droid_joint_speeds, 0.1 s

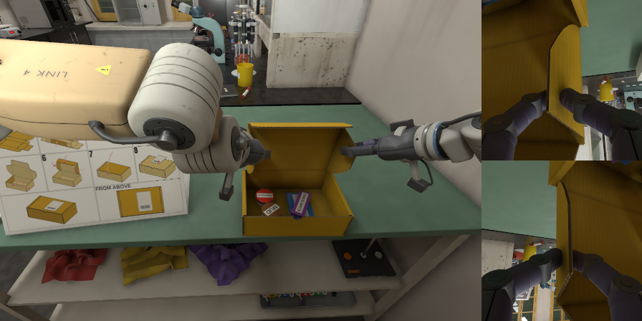R joints 120 65 -104 125 -47 -17 33, 511 -271 179, 74 32 -59, -40 92 0, 0, tips 0 -5 144, 0 7 145. L joints 116 -3 -96 96 -69 -31 77, 511 -51 179, 75 -30 -59, 37 93 0, 0, tips 0 5 144, 0 -8 146. Torso joints 382. Base. Head -3 38. Camera 120 -6 463, 78 -4 -62, -5 -100 0

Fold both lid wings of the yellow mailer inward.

[-0.02, 0.09, 0.01, 0.01, 0.06, 0.09, -0.06, 1.00, 0.000, 0.000, 0.000, 0.000, 0.000, 0.000, -0.01, -0.03, 0.00, 0.04, -0.05, -0.03, 0.08, 1.00, 0.000, 0.000, 0.000, 0.000, 0.000, 0.000, 0.000, 0.000, 0.000, 0.00, 0.00, 0.00]
